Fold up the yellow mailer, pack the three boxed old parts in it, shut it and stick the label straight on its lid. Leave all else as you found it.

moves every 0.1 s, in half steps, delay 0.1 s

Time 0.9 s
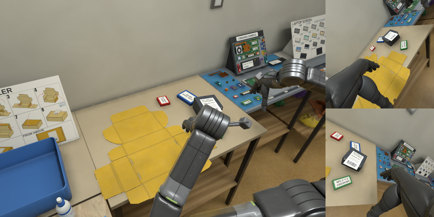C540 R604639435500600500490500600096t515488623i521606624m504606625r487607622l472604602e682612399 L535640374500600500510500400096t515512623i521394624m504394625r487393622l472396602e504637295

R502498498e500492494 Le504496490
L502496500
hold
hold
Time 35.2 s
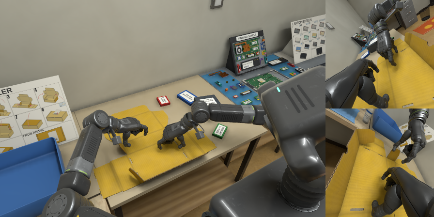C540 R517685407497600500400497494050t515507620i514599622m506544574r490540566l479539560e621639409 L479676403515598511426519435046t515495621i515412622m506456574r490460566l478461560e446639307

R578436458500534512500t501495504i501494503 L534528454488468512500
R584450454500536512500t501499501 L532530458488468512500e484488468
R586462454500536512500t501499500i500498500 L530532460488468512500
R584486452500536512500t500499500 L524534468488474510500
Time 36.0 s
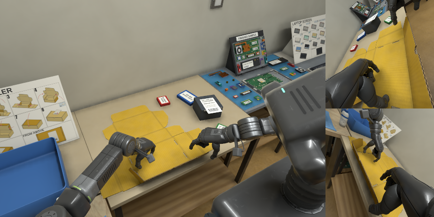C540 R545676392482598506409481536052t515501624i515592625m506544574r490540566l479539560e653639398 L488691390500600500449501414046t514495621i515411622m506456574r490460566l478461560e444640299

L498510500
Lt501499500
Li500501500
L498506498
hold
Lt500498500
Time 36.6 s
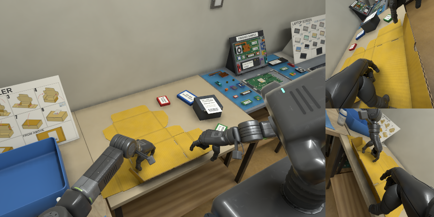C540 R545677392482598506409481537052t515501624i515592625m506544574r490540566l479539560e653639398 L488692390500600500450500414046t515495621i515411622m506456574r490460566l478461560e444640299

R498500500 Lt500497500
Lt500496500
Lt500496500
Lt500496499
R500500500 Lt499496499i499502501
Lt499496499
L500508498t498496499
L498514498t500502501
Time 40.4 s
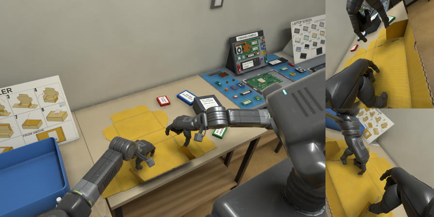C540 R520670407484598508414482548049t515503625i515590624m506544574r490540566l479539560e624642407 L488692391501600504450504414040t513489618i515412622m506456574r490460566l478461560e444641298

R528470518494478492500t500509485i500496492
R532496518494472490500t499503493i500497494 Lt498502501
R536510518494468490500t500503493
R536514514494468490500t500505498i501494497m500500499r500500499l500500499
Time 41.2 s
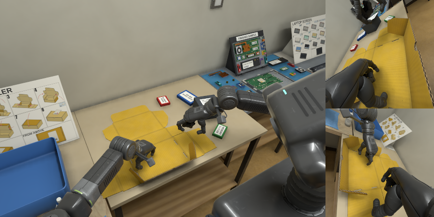C540 R535669412495600498400495509034t515513610i515581611m506543574r489540566l479539560e638632407 L488692391501600504450504414042t513489618i515409622m506456574r490460566l478461560e444641298

R532520512498468498500 Li500493500
R532522512500468500500 Lt498501501i500494500
R534524514500468502500l501500500
R534522514500470504500e522500490 Li500495500
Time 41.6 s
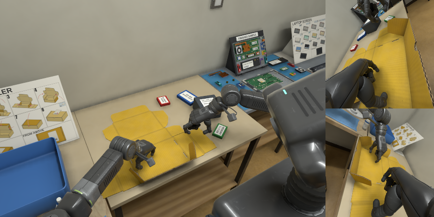C540 R542672414496600497401496489035t515513610i515581611m506543575r490540566l478539560e641633406 L488692391501600504450504414042t513489618i515409622m506456574r490460566l478461560e444641298

R532524512500468506500
R532524512498468508500 Li500496500
R532526512496468510500
R532526514496470512500 Li500497500
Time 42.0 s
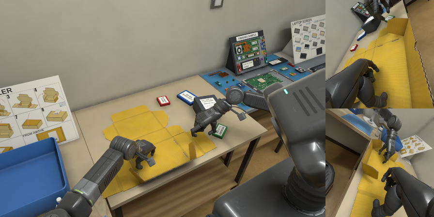C540 R549677416491599494407489464035t516513610i515581611m506543575r490540566l479539560e646634403 L488692391501600503450503414042t513489618i515409622m506456574r490460566l478461560e444641299

R530528512496474512500
R530528512496480512500
R528530512494488512500 Li500498500
R526532512492496514500
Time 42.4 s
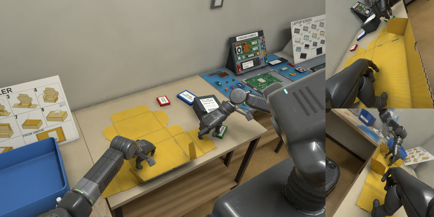C540 R556683418483598489415480452035t516513610i515581611m506543575r490540566l479539560e649638400 L488692391501600503450503414042t513489618i515409622m506456574r490460566l478461560e444641299

R520536508492500512500 Li501499501
R514536508494500510500
R508538506496500506500 Li501500501
R500534504
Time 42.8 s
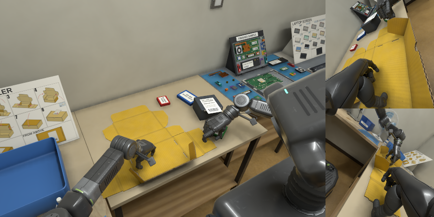C540 R559689419475596485417471452035t516513610i515581611m506543575r490540566l479539560e651641398 L488692391500600503450503414042t513490618i515410622m506456574r490460566l478461560e444641299

R496520502 Li501500501
R496508502 Li501501501
hold
Lt499500500
Li501502501
hold
Lt499500501i500502502
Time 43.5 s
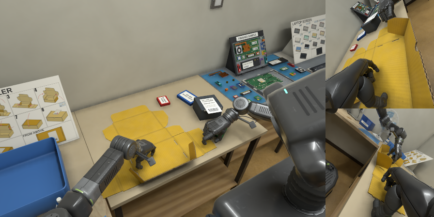C540 R559693419475596485417471453035t516513610i515581611m506543575r490540566l479539560e651643397 L488692391501600503450503414042t514490618i515410622m506456574r490460566l478461560e444641299

R496502504 Li500503502
L496538494
L496540494t498500500
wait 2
R494500502 Li501503500
R490500500 Lt498499501
R484502496 Lt497499501
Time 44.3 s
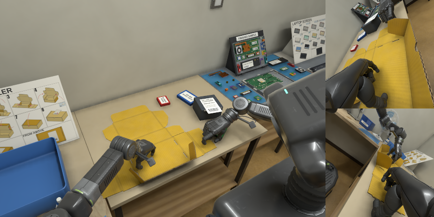C540 R559693419475596485417471453035t516513610i515581611m506543575r490540566l479539560e651643397 L488692391501600504450504414042t513491618i515411623m506456574r490460566l478461560e444641299

R482502494
R482500494
R484502494 Li501504501
Rt499503500 Lt498499500
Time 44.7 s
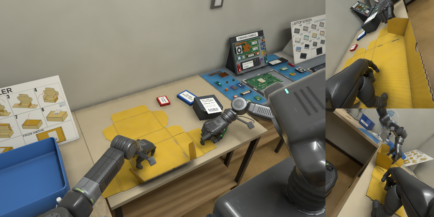C540 R557693418475596485417471453037t516511610i515581611m506543575r490540566l479539560e650643398 L488692391500600503450502413042t513491619i515411622m506456574r490460566l478461560e444641299

R490502496
Rt499505499
Rt498505499
Rt498506498
Li501504501
Rt498506498
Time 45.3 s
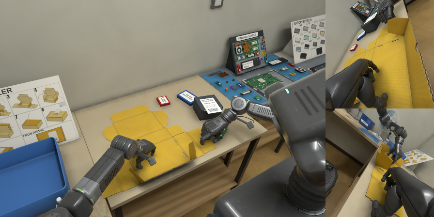C540 R557693418476596486416472453037t516511611i515581611m506543575r490540566l479539560e649643398 L488692391500600503450503413042t513491619i515411622m506456574r490460566l478461560e444641299

R488500496t498507498
R488490496
R486476494
R482468492t498508498
R478466492t498508497
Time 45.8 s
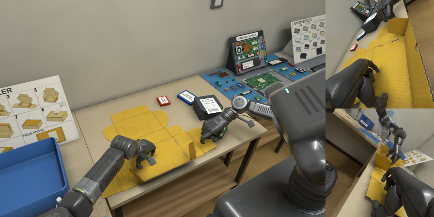C540 R557690418476596486416472453037t516511611i515581611m506543575r490540566l479539560e650643398 L488692391500600503450503413042t513491619i515411622m506456574r490460566l478461560e444641299

R476468490t498509497 Li502505501
R476470490
R476474488t498509497
R474476488 Lt498498500
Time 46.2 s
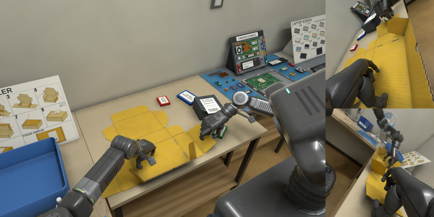C540 R555683417476596486416472453035t516513609i515581611m506543575r490540566l479539560e650640399 L488692391500600503450503413042t513491619i515411622m506456574r490460566l478461560e444641299

R476480490t499506499
R478482492
R484488494t499503501
R494494500t500496502 Li501507502
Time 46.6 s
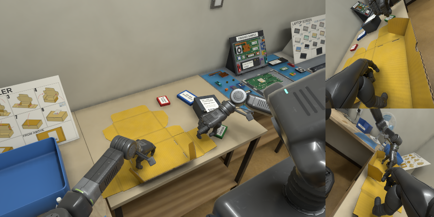C540 R551678414475596485417471453028t514519608i515581611m506543575r490540566l479539560e648640400 L488692391501600503450503413042t514490618i516410622m506456574r490460566l478461560e444641299

Rt501494502
hold
Li501507501
R508514510
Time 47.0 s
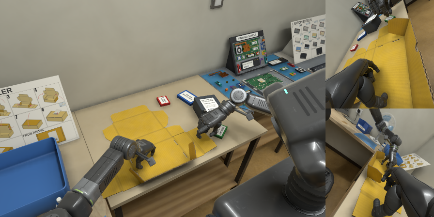C540 R551678414475596485417471453034t515514610i515581611m506543575r490540566l479539560e648640400 L488692391501600504450504413042t513490619i515411623m506456574r490460566l478461560e444641299

R530538520
R538556526 Li501507500
R530562520
R512556512 Lt497498500i501507500
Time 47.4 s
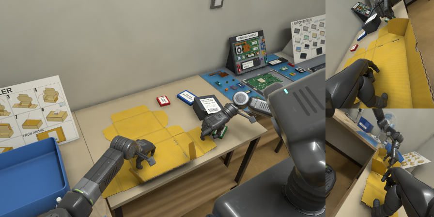C540 R557685418475596485417471453034t516514610i515581611m506543575r490540566l479539560e650641398 L488692391501600503450503413042t513491619i515411623m506456574r490460566l478461560e444641299

R502546504
R490530498
R476514490 Li501508501
R468492488498500502500
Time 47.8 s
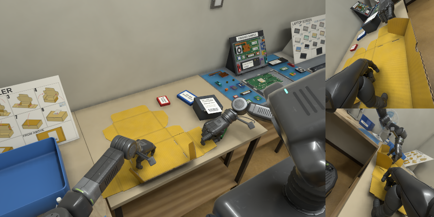C540 R557693418475596485417471453034t515514609i515581611m506543575r490540566l479539560e649645397 L488692391500600503450503413042t513491619i515411622m506456574r490460566l478461560e444641299

R468472488496500508500t500499501
R470450494494502514500e500492506
R470442500492502516500
R466440506492500516500
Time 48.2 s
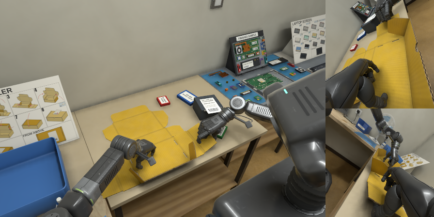C540 R551685415467593482419463455035t516512610i515581611m506543575r490540566l479539560e648644398 L488692391500600503450503413042t513491619i515411622m506456574r490460566l478461560e444641299

R458442506490500516500t499500500 Li501509501
R454446506490500514500t499501500
R450450504492500514500
R448454502494500510500
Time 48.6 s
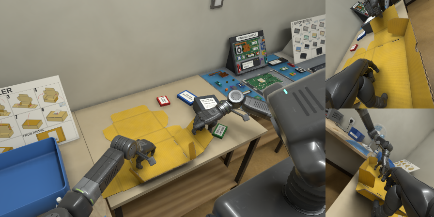C540 R542673416458587476424451457036t516512611i515581611m506543575r490540566l479539560e643645400 L488692391500600503450503413042t513491619i515411622m506456574r490460566l478461560e444641299

R442458496496500508500 Lt498498500
R440464492496500504500t499501499e462494516
R438470486498500504500e462492516
R438476480
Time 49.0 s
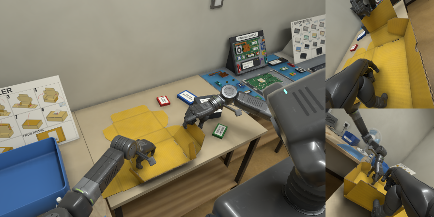C540 R532666414454585474426448458035t515512610i515581611m506543575r490540566l479539560e637645403 L488692391500600503450503413042t513491619i515411622m506456574r490460566l478461560e444641299

R436480472t499501500 Lt498497500i502509500
R436490470
R436500468
R440508472
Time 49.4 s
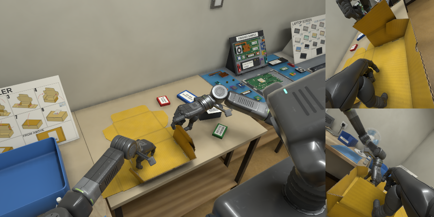C540 R518662407454585474426447458035t515513610i515581611m506543575r490540566l479539560e626645405 L488692391500600503450502413042t513490619i515411622m506456574r490460566l478461560e444641299

R446510474 Li501510501
R468492486
R496460500t500501500e500476512
R510440524500500498500 Li501511501
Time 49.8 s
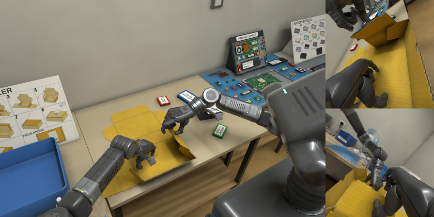C540 R511661403454585474426447458035t514513610i515581611m506543575r490540566l479539560e621646405 L488692391500600503450502413042t513490619i515411622m506456574r490460566l478461560e444641299

R504442548502500496500t501501500
R492468568502500494500
R484504586504500490500t501500500
R490538592506500488500t500499500
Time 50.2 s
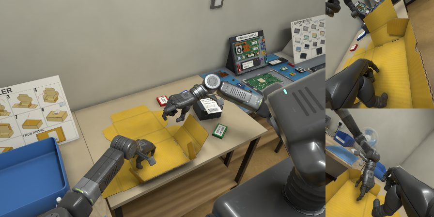C540 R511653416457587476424451457034t515514610i515581611m506543575r490540566l479539560e616638409 L488692391500600503450503413042t513490619i515411622m506456574r490460566l478461560e444641299

R504560586506500488500
R518576574506500488500e474500500
R526584564506500488500e482502498 Li502512500
R532588556508500488500 Lt498497500
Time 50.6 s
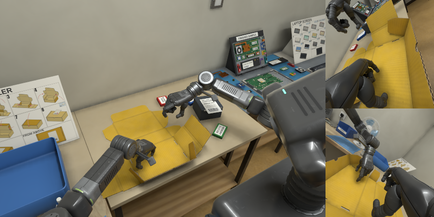C540 R515667431465591479421459455035t515513610i515581611m506543575r490540566l479539560e609638409 L488692391500600503450503413042t513490619i515411622m506456574r490460566l478461560e444641299

R534590548508500488500
R534590540506500490500
R530586530506500490500 Lt497497500
R520574518504500492500 Lt499497500i501512501
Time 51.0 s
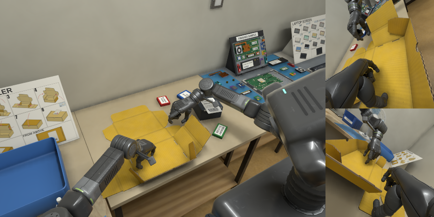C540 R521683439470594483418466454035t515513610i515581611m506543575r490540566l479539560e607640408 L488692392500600503450502413042t514491619i516411622m506456574r490460566l478461560e444641299

R508552508 Lt497497500
R498532502
R496514502
Li501512500
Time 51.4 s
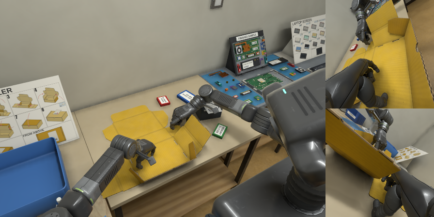C540 R523693440473595484417469453034t515513610i515581611m506543575r490540566l479539560e604644407 L488692391500600503450503413042t513491619i515411623m506456574r490460566l478461560e444641299

hold
Lt497497500
hold
R494502500 Li501513500
R490502498 Lt497496500
R486502496
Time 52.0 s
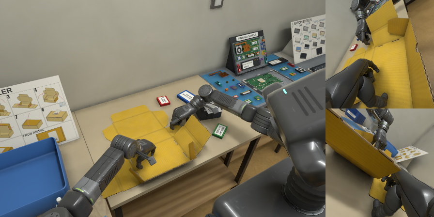C540 R523693440473595485417469453035t515513610i515581611m506543575r490540566l479539560e604644407 L488692391500600502450502413042t513491620i515411623m506456574r490460566l478461560e444641299

R484502494t500499501
R486502496
R490504496500500500500
R492504498
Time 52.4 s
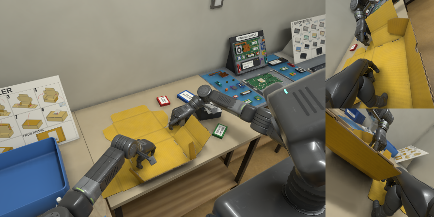C540 R522692440473595485417469453037t515511611i515581611m506543575r490540566l479539560e603644406 L488692391500600502450502413041t513490620i515413622m506456574r490460566l478461560e444641299

Rt500502500
Li501511500
Rt500503499
Li502509500
Rt500503499 Lt498498500
R492504498t500503499 Lt498499500i501508500
Li501507500
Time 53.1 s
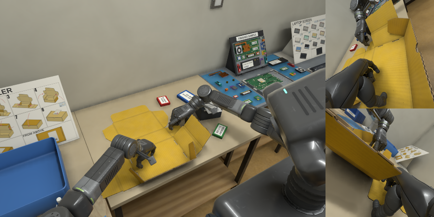C540 R522693440474595485417470453036t515512610i515581611m506543575r490540566l479539560e604644407 L488692392500600502450502413038t512488620i515414622m506456574r490460566l478461560e444641299

Lt499501500
R490496496 Li501506501
R490482496t499503499 Li500505501
R488470494t499503499
R484466492t499504499 Lt499501501i500503502
